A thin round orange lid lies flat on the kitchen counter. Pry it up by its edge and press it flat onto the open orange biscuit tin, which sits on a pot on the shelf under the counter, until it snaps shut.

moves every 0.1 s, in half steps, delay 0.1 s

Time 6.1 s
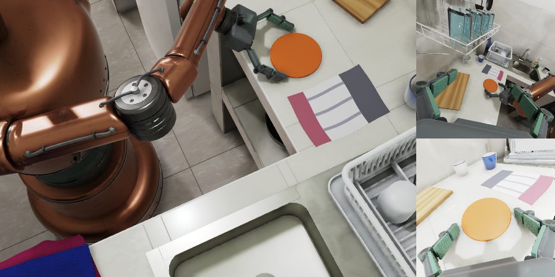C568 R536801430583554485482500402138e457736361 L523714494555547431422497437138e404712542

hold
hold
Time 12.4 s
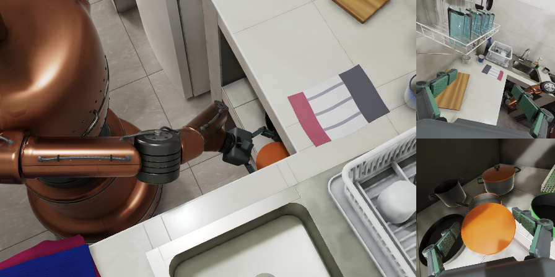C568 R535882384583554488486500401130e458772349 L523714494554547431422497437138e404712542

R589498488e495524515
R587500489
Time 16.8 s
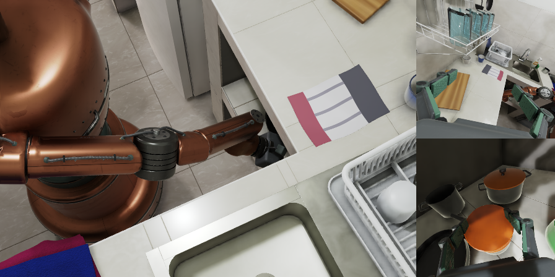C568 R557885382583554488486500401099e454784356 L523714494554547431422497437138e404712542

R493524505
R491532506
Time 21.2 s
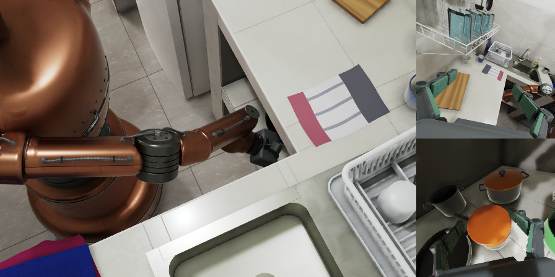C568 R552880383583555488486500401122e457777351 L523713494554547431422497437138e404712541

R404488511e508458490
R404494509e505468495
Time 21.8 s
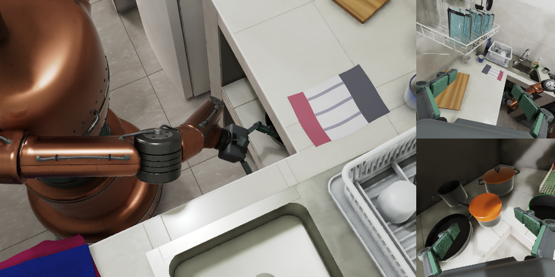C568 R529877385583555489486500401138e459767348 L523713494554547431422497437138e404712541

R484500501
hold
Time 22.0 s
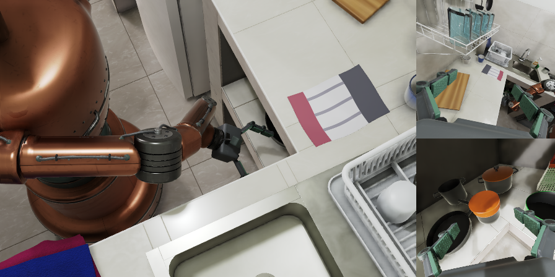C568 R526877386583555488486500401138e459767348 L523714494554547431422497437138e404712541

R498500500
hold
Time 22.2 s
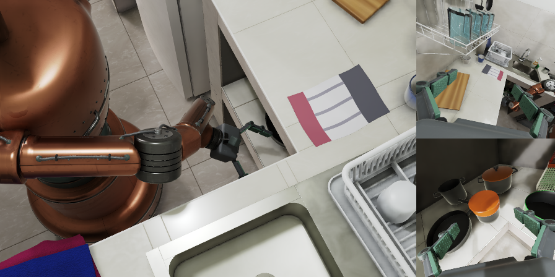C568 R525877386583555488486500401138e459767348 L523714494554547431422497437138e404712541

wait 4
R498502500
hold
hold
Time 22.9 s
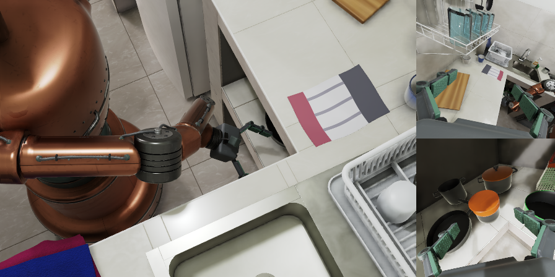C568 R525877386583555488486500401138e459767348 L523714494554547431422497437138e404712541

R500500500
hold
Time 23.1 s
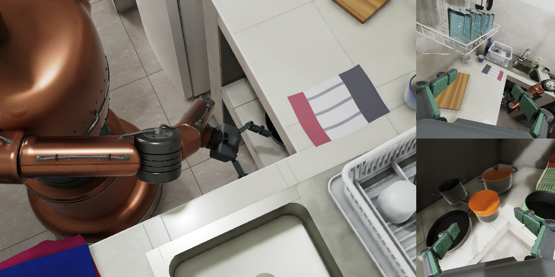C568 R525878386583555488486500401138e459767348 L523714494554547431422497437138e404712541

hold
hold
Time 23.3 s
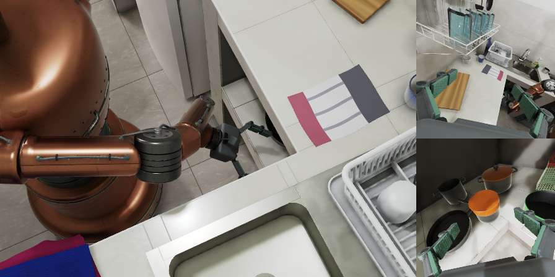C568 R525878386583555488486500401138e459767348 L523714494554547431422497437138e404712541

hold
hold
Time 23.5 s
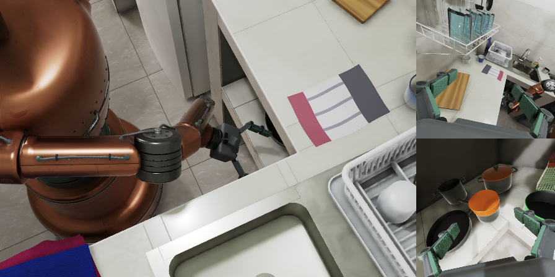C568 R525878386583555488486500401138e459767348 L523714494554547431422497437138e404712541

hold
hold
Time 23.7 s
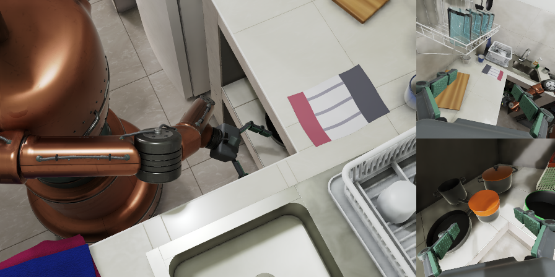C568 R525878386583555488486500401138e459767348 L523714494554547431422497437138e404712541

done
